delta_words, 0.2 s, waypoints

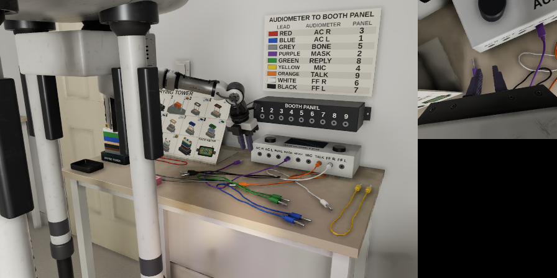R 138 361 1240, 23 94 25, 75 0 -66, 23. Base. Camera 438, 0 26 97, 100 1 0

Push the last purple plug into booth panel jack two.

R left 31 down 7 away 22 cw 4
